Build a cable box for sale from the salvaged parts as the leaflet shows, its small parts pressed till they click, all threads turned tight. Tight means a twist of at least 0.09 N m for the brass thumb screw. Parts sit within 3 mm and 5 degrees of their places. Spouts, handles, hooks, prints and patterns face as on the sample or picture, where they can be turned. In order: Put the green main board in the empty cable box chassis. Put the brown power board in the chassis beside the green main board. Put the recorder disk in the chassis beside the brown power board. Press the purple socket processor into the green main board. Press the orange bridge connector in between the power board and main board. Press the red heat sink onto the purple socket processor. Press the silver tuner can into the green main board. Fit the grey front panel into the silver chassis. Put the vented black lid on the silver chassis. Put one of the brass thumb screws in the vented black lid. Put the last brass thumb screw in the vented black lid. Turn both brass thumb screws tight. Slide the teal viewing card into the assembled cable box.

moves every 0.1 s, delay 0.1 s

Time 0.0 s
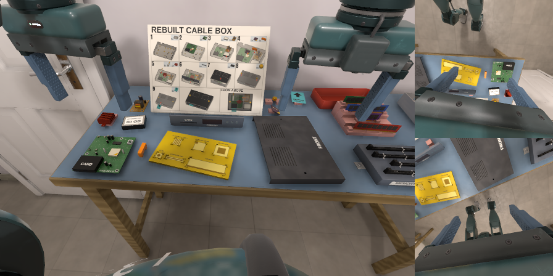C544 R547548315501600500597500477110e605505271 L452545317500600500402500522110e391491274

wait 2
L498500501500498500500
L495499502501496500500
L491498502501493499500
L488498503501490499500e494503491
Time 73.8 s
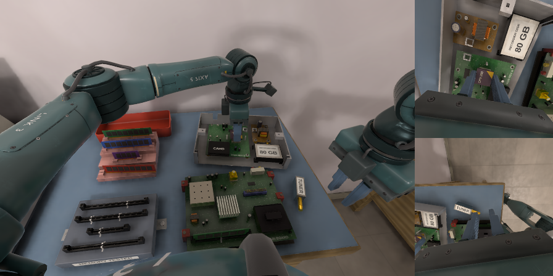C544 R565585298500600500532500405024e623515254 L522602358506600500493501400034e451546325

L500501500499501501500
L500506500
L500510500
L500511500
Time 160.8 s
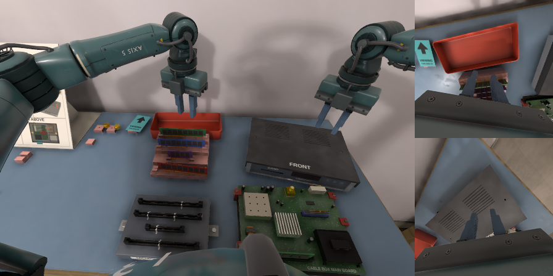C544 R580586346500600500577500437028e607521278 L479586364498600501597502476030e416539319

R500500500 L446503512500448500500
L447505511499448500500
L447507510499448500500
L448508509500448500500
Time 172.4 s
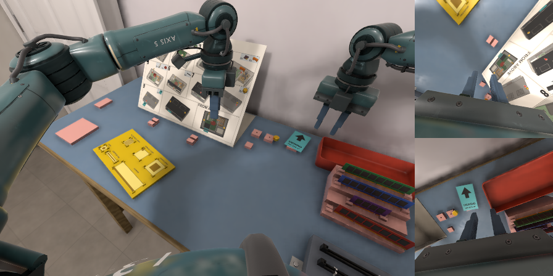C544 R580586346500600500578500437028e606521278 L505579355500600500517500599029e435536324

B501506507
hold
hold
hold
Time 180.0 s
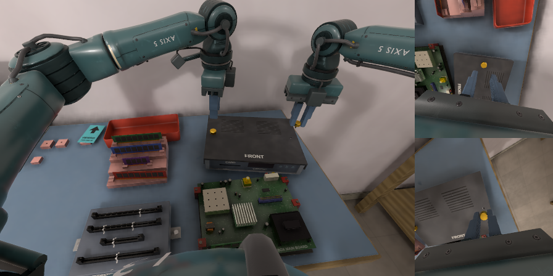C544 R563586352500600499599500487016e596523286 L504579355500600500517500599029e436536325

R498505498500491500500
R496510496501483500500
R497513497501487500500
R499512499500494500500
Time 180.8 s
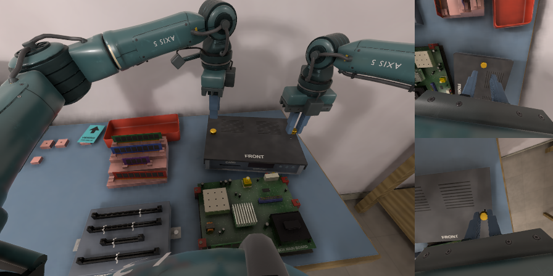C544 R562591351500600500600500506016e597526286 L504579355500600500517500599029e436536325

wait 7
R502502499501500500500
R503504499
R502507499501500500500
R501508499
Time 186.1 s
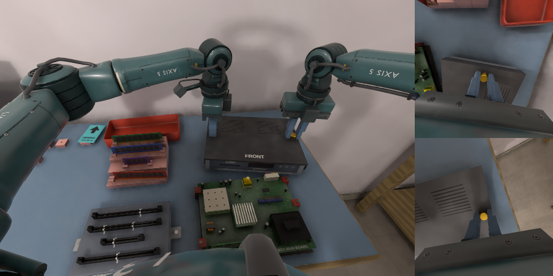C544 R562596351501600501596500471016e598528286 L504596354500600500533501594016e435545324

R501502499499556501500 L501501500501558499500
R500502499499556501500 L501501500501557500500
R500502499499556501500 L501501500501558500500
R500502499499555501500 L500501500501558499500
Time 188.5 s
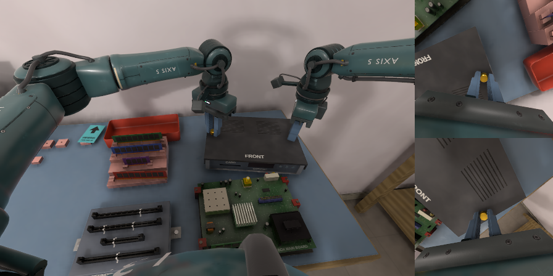C544 R562596351501600501559498581016e591515287 L504597354500600500435500576016e434542324

R501502500500511500500 L501501501500511500500
hold
hold
R501502500500499500507 L501501501501500500507
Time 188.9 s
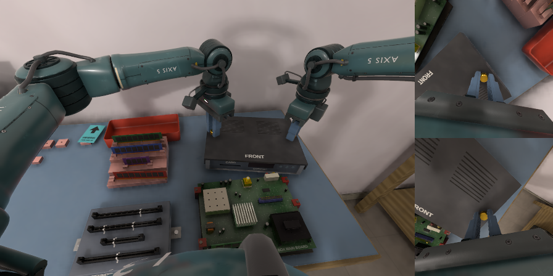C544 R562596351501600502567498574016e591514286 L504597354500600499443500582016e435542325

hold
L500500500
hold
R499499500500496500500 L500499500499495499500
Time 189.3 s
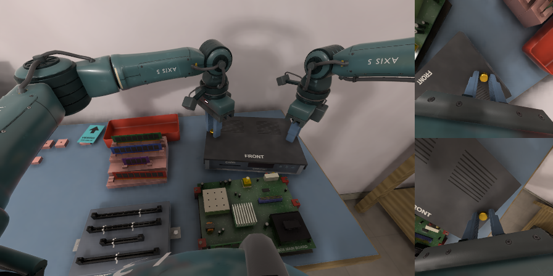C544 R562596351501600502567498574023e591514286 L504597354500600500443500582023e434542324

R499500500500476500500 L501500500499475500500
R500500500500454499500 L500501500500454500500
R500500500500445499500 L500500500500444500500
R500500500500443500500 L500500500499442500500
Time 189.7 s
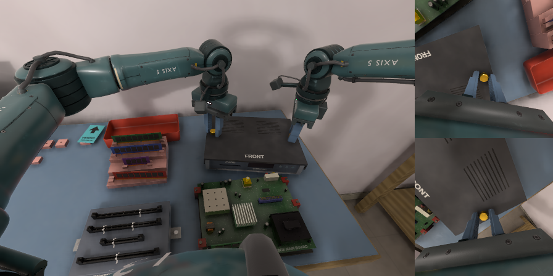C544 R562596351501600501515499599023e592517286 L504597355500600500407500536023e434542324

R500500500500443500500 L500500500499442500500
R500500500501443499500 L500500500499442500500
R500500500501443499500 L500500500499442500500
R500500500500442499500 L500500500499441500500
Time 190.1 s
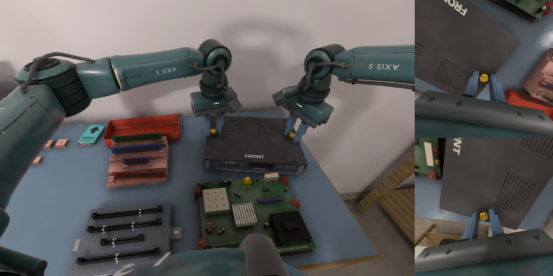C544 R562596351501600501434500576023e595521286 L504597355500600500413500451023e434543324

R500500500500442500500 L500500500499441501500
R500500500500443500500 L500500500499442501500
R500500500501443499500e502504500 L500500500500442500500
R500500500501442499500 L500500500500442500500
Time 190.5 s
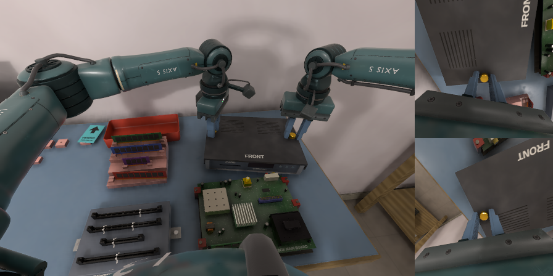C544 R562596351501600501400501498023e596524286 L504597355500600500483500401023e434543324

R500500500500443500500 L500500500499442500500
R500500500500443500500 L500500500499442501500
R500500500501443499500e502504500 L500500500499442501500
R500500500500443499500 L500500500500442500500
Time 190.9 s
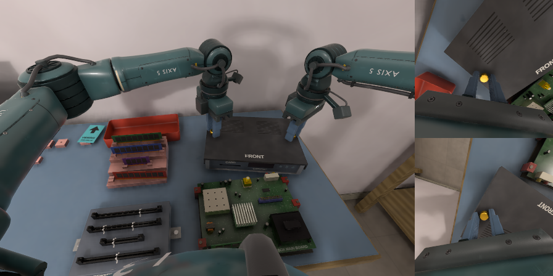C544 R562596351501600501438502422023e597527286 L504597354500600499565500424023e435544324

R500500500500443499500 L500500500500442500500
R500501500500443500500 L500501500499442500500
R500500500500443500500e501501499 L500500500499442500500
R501500500501443499500 L500500500499442501500
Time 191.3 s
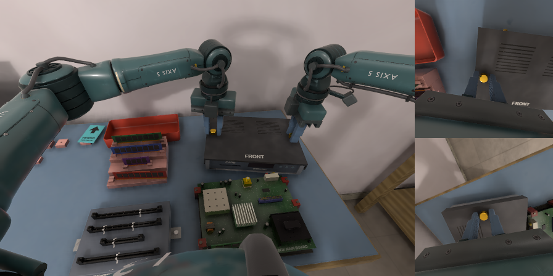C544 R562596351500600501520501402023e598528286 L504597355501600500600500503023e434545324

R500500500501443499500 L500500500499442501500
R500500500500443499500 L500500500500442500500
R500500500500443500500 L500500500500442500500e499499500
R500500500500442500500 L500500500499442500500
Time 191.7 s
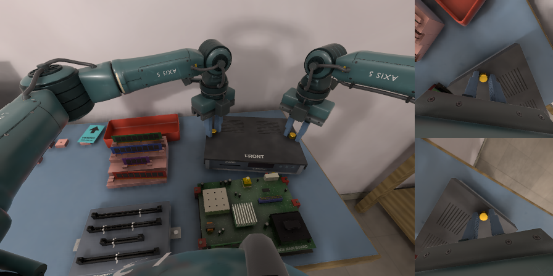C544 R562596351500600501588500452023e599530286 L504597354500600500561500579023e434545324

R500500500500442499500 L500500500499442500500
R500500500500447499491 L500500500499446501491
R499500500500467500500 L500500500500466501500
L500500500500488500500
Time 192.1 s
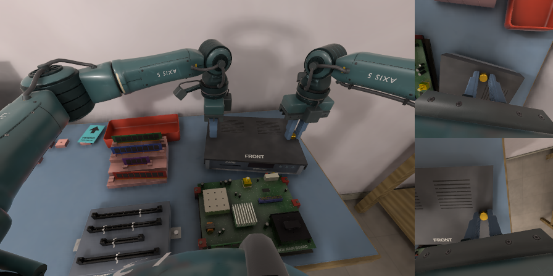C544 R562596351500600501598499522017e599532286 L504597354500600500493500600017e435545324

hold
R500500500500504500497 L500500501500504500500
R501500500500524500500e499494500 L500500501500525500497
R501500500500546500500 L500500501501547500500
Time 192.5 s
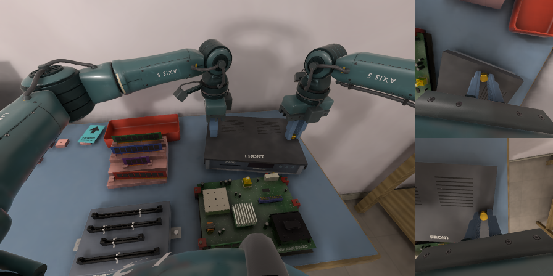C544 R562596351500600501600499508017e599531286 L504597354500600500506500600016e435545324

R500500500500556500500 L500500501501557499500
R500500500500558501500 L500500501501559499500
R500500500500557501500 L500500501501558500500
R500500500499557501500 L500500501501558500500
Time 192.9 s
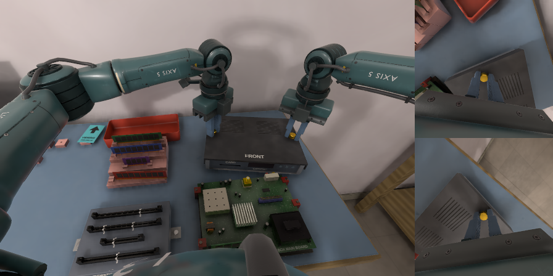C544 R562596351501600501571500430017e599530286 L504597354500600499581500559016e435545324

R500500500499557501500 L500500501501558499500
R500500500500557501500e498494501 L500500501501558499500
R500500500500557501500 L500500501501558499500
R500500500500558501500 L500500501501559499500
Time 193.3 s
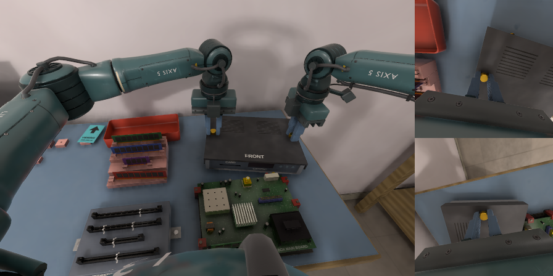C544 R562596351501600501492501400017e598528286 L504597354500600499597500475016e435544324

R500500500500558501500 L500500501501559499500
R500501500499557501500 L500500501501558499500e499496500
R500501500499557501500 L500500501501557499500
R500501500500557500500 L501500501501558499500
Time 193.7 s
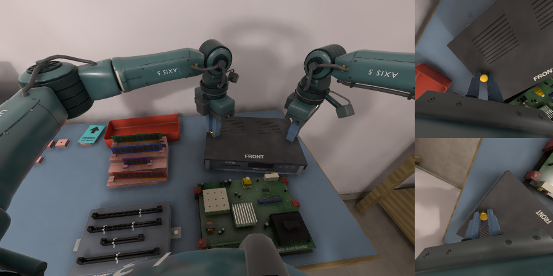C544 R562597351501600501418501442017e597527286 L504597354500600499542500409016e435544324

R500501500500557501500e497492500 L501500501501558499500
R500501500499557501500 L500500501501558499500
R500501500499557501500 L500500501501558499500
R500501500500558501500 L500500500501559499500
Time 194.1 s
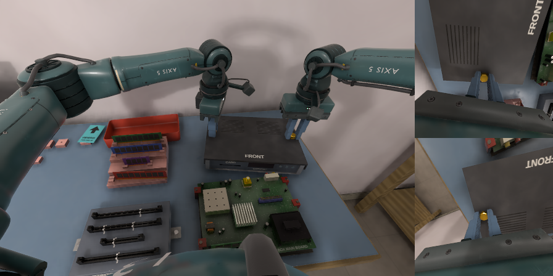C544 R562596351501600501403500525017e596523286 L504597354500600499456499410016e434543324

R500501500500558501500 L501500500501558499500
R500501500499557501500 L501500500501558500500
R500501500499557501500e495493501 L500500500501558500500
R500501500500557501500 L500500500501559499500
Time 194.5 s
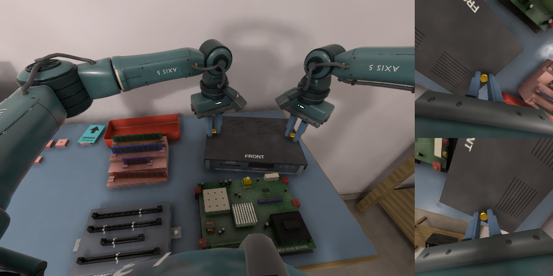C544 R562596351500600501458499591017e594520286 L504597354500600500403500477016e435543324

R500501500500557500500 L500500500501558499500
R500501500499558501500 L500500500501558499500
R500501500499557501500 L500500500501558500500
R500501500500553500500 L500500500501554500500e502496501
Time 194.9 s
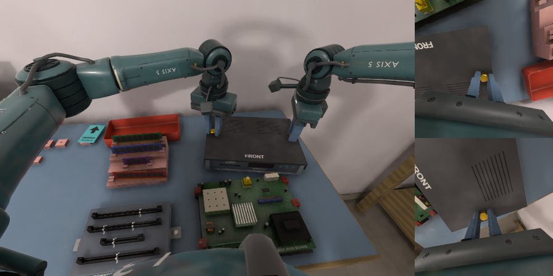C544 R562596351500600501542499591017e592517286 L504597354500600500421500561016e434543324

R500501500500533500500 L500500500500534500500
hold
R500501500500502500500
L500500500500500500500
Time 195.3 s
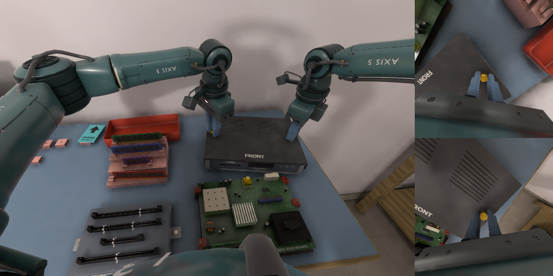C544 R562596351501600501567498574016e592516286 L504597354500600500443500582016e434542324

hold
R500501500500499500506 L500500500500500500507
hold
hold
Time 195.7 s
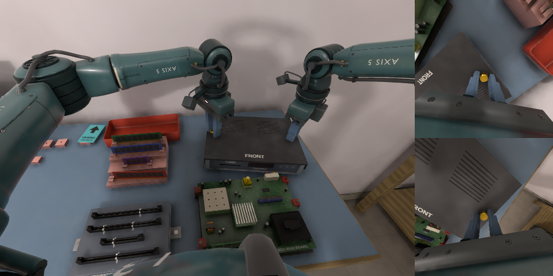C544 R562596351501600501567499574022e592516286 L504597354500600500443500582023e434542324

hold
R500499500500496500500e499497500 L500500500500496500500
R500499500500475500500e501501500 L500500500500475500500
R500500500500454500500 L500501500499453500500
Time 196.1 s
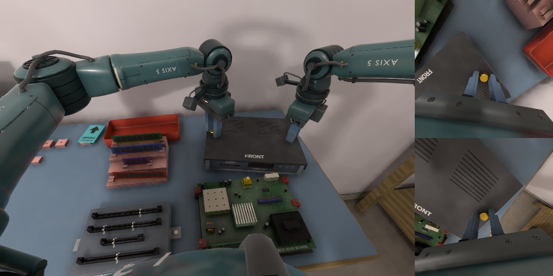C544 R562596351501600501554499584022e592516286 L504597354500600500430500571023e434542324

R501501500500445499500 L500501500499444500500
R500499501501442499500 L500500500499442500500
R500500500500442500500 L500500500500442500500
R500500500500443500500 L500500500500442500500
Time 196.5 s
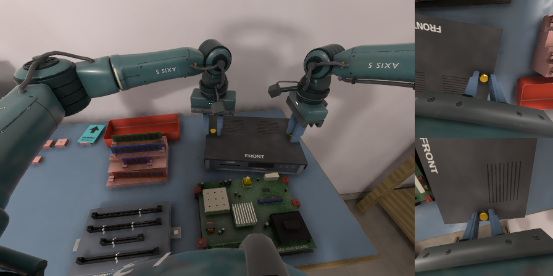C544 R562596351501600501472499596022e594520286 L504597354500600500400500493023e434542324

R500500500501443499500e503504500 L501500500499442500500
R500500500501442499500 L500499500499442500500
R500500500500443499500 L500499500499442500500
R500500500500443500500 L500500500499442500500
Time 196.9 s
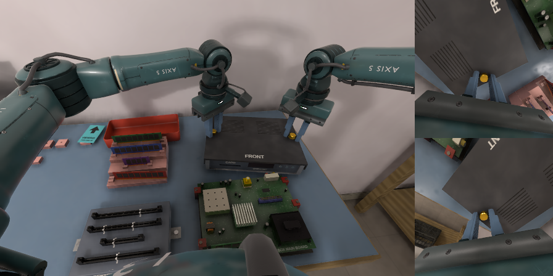C544 R562597351501600501408500540022e596523286 L504597354500600500442500418023e434543324

R500500500500442500500 L500500500499442500500
R500500500500443499500 L500500500499442501500
R500500500501442499500e501502500 L500501500499442501500
R500500500501442500500 L500501500500442500500
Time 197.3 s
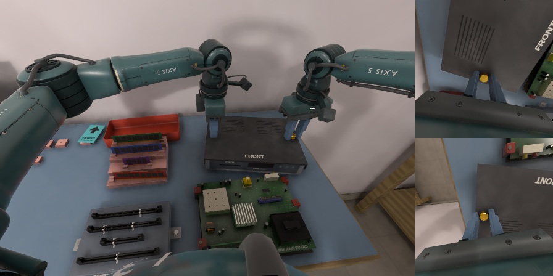C544 R562596351501600501411501455022e597525286 L504597354500600499527499404023e435543324

R500500500500443500500 L500500500500442500500
R500500500500443499500 L500499500499442500500
R500500500500442499500 L500500500499442500500
R500500500500442500500 L500500500499442501500
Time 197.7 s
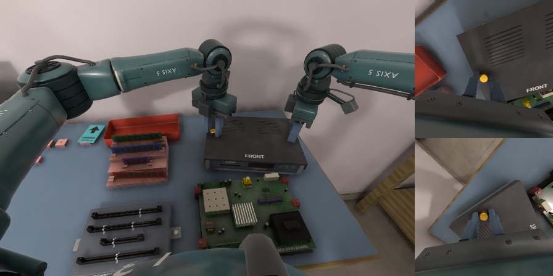C544 R562596351501600501478501402022e598528286 L504597354501600500591499460023e434544324

R500500500500443500500 L500500500499442501500
R501500500501443499500e501501500 L500500500500442500500
R500500500501442499500 L500500500500442500500
R500500500500443500500 L500500500499442500500
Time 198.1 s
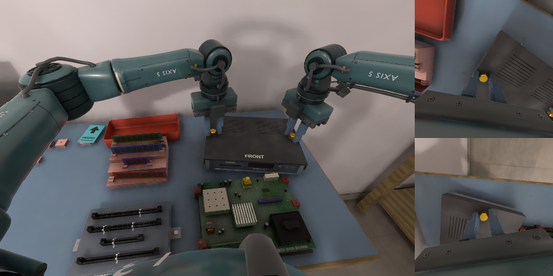C544 R562596351501600502561501421022e599530286 L504597354500600500589500545023e434545324

R500501500500443500500 L500500500499442500500
R500500501500443499500 L500500500499442501500
R500499500500442499500 L500500500499442501500
R499500500501446499492e500500500 L500500500500446500491
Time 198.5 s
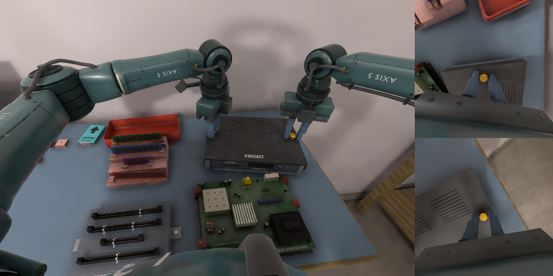C544 R562596351501600501600499495022e599532286 L504597354500600500522500598023e435546324

R500501500501466500500 L500500500500466500500
R500500500500488500500 L499500500500488500500
R501500500499499500496
R501500500500505500500 L500500500500504500500
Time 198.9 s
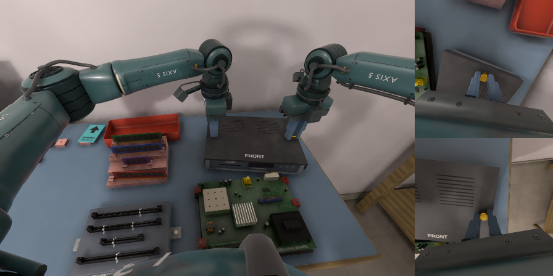C544 R562596351500600501597499526016e599531286 L504597354500600500491500600017e434546324

R501500500500525500500 L500500500500525500497e499494500
R501500500499546500500 L500500500500547500500
R500500500499556501500 L500500501500556500500
R500500500499557501500 L500500501501558500500
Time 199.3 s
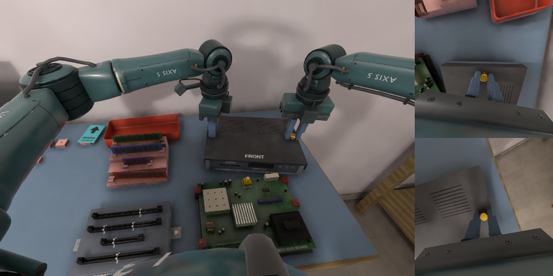C544 R562597351501600501595500468016e599531286 L504597354500600500548500588016e435545324

R500500500500557501500 L500500501501558500500
R500500500500558501500 L500500501501558500500
R500500500500557501500e499495500 L500500501501558499500
R500500500500557501500 L500500501501558499500
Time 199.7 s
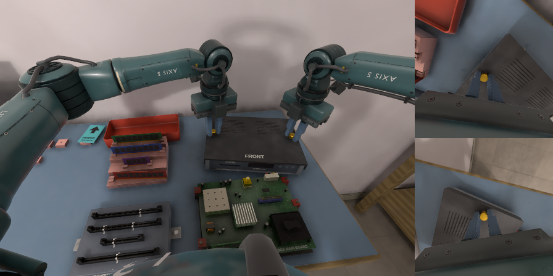C544 R562596351501600501536501407016e598529286 L504597354500600499598500518016e435544324

R500500500500558501500 L500500501501558499500
R500500500500558501500e499493499 L500500501501558499500
R500500500500558501500 L500500501501558499500
R500500500500558501500 L501500501501558499500
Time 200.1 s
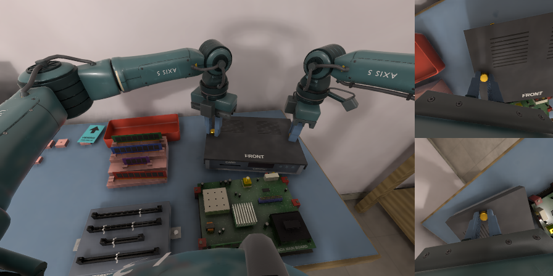C544 R562596351501600501451501413016e597527286 L504597354500600500576500436016e434544324

R500500500500557501500 L501500501501558499500
R500500500500557501500 L501500501501559499500
R500500501500557501500 L501500501501558499500
R500500501500558501500e497493500 L501500501501558499500
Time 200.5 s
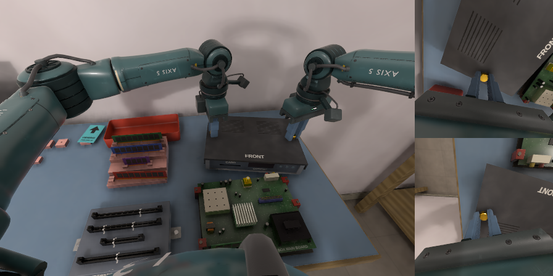C544 R562596351501600501402501481016e597525286 L504597354500600500498500400017e434543324

R500500501500558501500 L501500501501558500500
R500500501500558501500 L501500500501558500500
R500500500500557501500 L501500500501558499500
R500500500500557502500 L501500500501558499500
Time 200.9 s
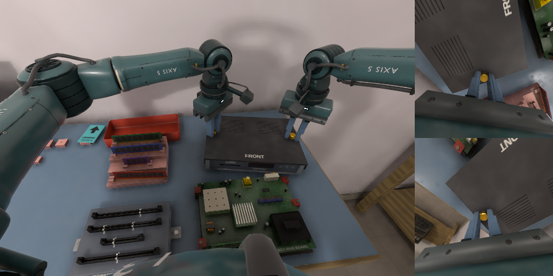C544 R562596351501600501423500563016e595522286 L504597354500600500422500437017e434543324

R500500500500558502500e496492501 L501500500501559499500
R500501500500558501500 L501500500501559500500
R501501500500558501500 L500500500501558500500
R501501500500557501500 L500500500500558499500
